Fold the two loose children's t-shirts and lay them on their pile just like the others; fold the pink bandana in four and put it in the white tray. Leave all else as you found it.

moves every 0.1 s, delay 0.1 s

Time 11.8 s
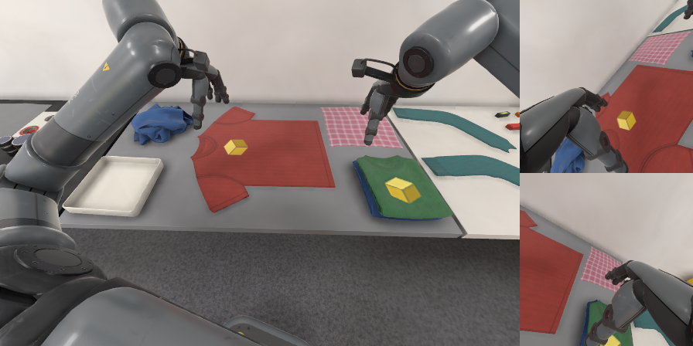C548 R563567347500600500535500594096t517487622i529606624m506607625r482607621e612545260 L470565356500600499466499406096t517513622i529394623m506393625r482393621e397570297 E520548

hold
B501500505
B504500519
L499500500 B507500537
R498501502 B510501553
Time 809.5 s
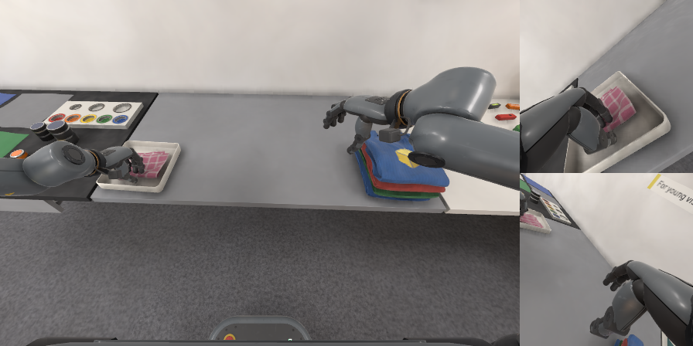C550 R548577344490597521455477586068t516505624i527589625m506589625r484589621e626538246 L404619346500600509496509401019t517471624i525435624m506436625r486436621e385514255 E500550

hold
hold
L500497500t500501500i500499500m500499500r500499500
L500493501t500503500i500497500m500497500r500497500
L500490501m500497500
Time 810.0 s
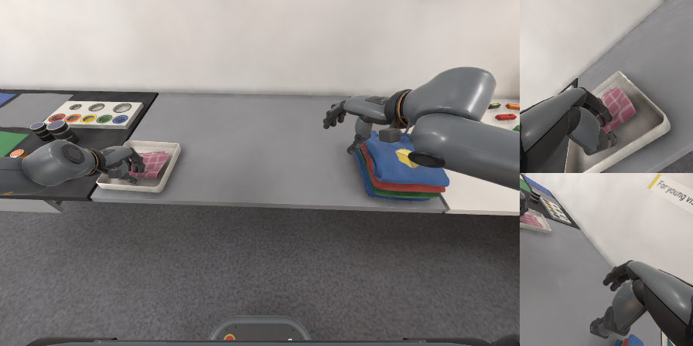C550 R548577344490597521455477586068t516505624i527589625m506589625r484589621e626538246 L404618346500600509496509400022t517473623i525434624m506434625r486433621e386513255 E500550

L500487500
L498485499502499500500t500504500i500496500m500496500r500496500
L497484498504497500500t500502500i500498500m500498500r500498500
L495483496504497500500t500506500i501494500m500494500r499494500
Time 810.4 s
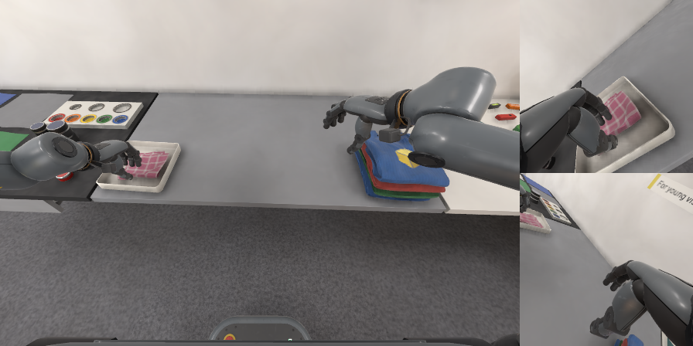C550 R548577344490597521455477586068t516505624i527589625m506589625r484589621e626538246 L404612346500599511497511401030t517476623i526430624m506430625r485429621e387510253 E500550

L494483495505497500500t500502500i500498500m500498500r500498500
L493483494506497500500t500507500i501493500m500493500r499494500
L493483494506497500500t500502500i500498500m500498500r500499500e494499478
L493482494506498500500t500507500i501494500m500493500r499494500e494500478
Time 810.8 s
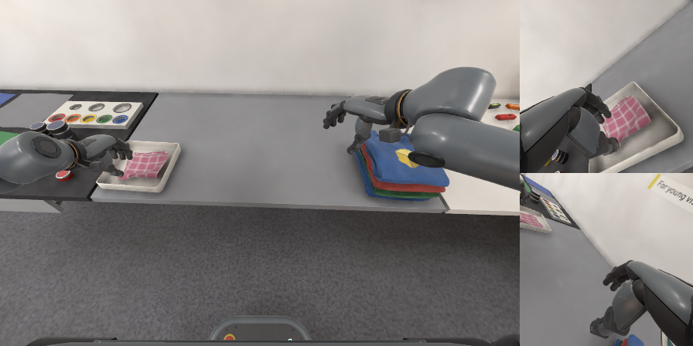C550 R548577344490597521455477586068t516505624i527589625m506589625r484589621e626538246 L401605345500598519502519402040t517481624i526424625m506424625r485424621e386507246 E500550

L493482493506498500500t500502500i500499500m500499500r500498500e497498479
L493484494505498500500t500507500i501494500m500494500r499493500
L494487495504498500500t500502500i500498500m500499500r500498500
L495490496504498500500t500505500i500495500m500495500r500495500
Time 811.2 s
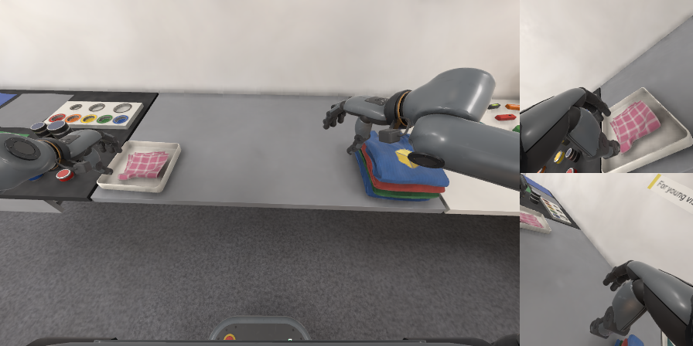C550 R548578344490597521455477586068t516505624i527589625m506589625r484589621e626538247 L399598342499596527504527404048t517485624i526421625m506421625r485421621e384506237 E500550

L497493497
L498496498
L499499500500500500500
hold
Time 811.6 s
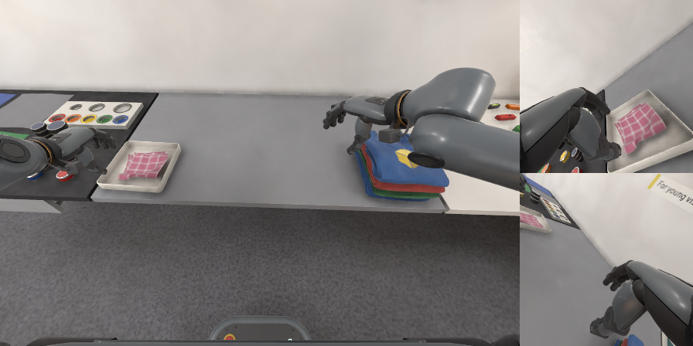C550 R548578344490597521455477586068t516505624i527589625m506589625r484589621e626538247 L397595341499595530506530405057t517490624i527417625m506416625r484416621e385506233 E500550

L500500500
hold
Rt500499500m500501500r500501500 Lt500502500i500499500m500499500r500499500
R500498500 L501497499
R500497499t501497500i500502500m500503500r500503500 L501494498501500501500i500498500m500498500r500498500
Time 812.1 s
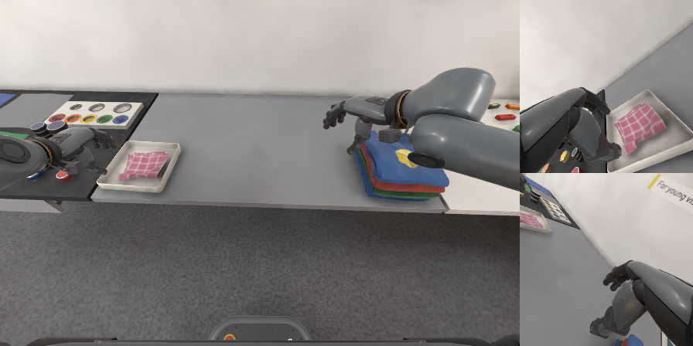C550 R548578344490597521455477586068t516505624i527589625m506589625r484589621e626538247 L397595341499595530506530405058t516491624i527416625m506416625r484416621e385506233 E500550

R500495499r500502500 L502491497502500501500t500502500i500497500m500497500r500497500e500500491
R500493498t500497500i500503500m500503500r500503500 L502489496502501500500e500500488
R500491498t500497500i500503500m500503500r500503500 L503486495502501500500t500505500i500495500m500496500r500496500e502498486
R499490498t500497500i500503500 L503484493502501500500t500503500i500498500m500498500r500498500e504496484
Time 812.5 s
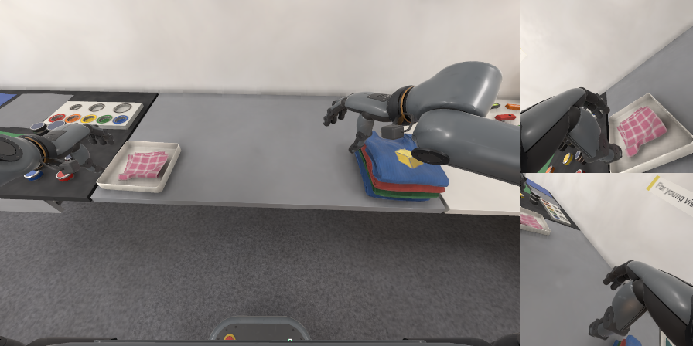C550 R548575343490597521455477586074t517502624i528591625m506592625r483592621e626537246 L398591340498594533505533406063t516493624i527413625m506413625r484413621e385505230 E500550

R500489498t500497500i500504500m500503500r500503500 L504482493502501500500t500506500i501494500m500494500r499494500e505496483
R500490497t500497500m500503500r500503500 L503482494502500500500t500502500i500498500m500498500r500498500e505497484
R499490497t500496500i500504500m500504500r500504500 L503482494502500500500t500507500i501493500m500493500r499493500
R499489498 L504482493502501501500t501503500i500498500m500498500r500498500
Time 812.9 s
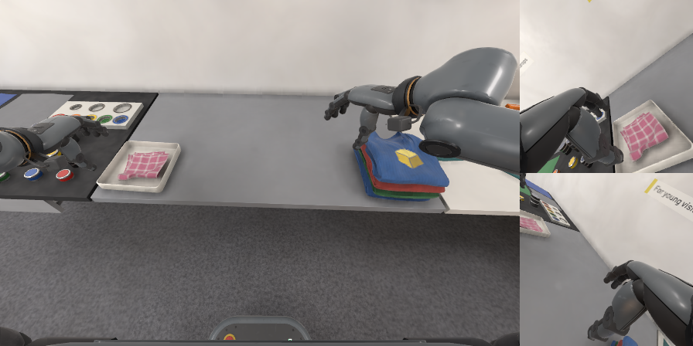C550 R548571342490597521455477586081t517498624i528596625m506596625r483596621e625533245 L400583337499593536504536407072t516498624i528408625m506408625r483408621e387504223 E500550

R500489498t500496500i500504500m500504500r500504500 L504482493502501501500t501507500i501493500m500493500r499493500
R500489498 L504483494502501500500t500503500i500498500m500497500r500497500
R500491498t500497500i500503500m500504500r500504500 L503485495502501500500t500506500i501494500m500494500r499494500
R500493499t500498500i500502500 L502488496502501500500t500503500i500498500m500497500r500497500
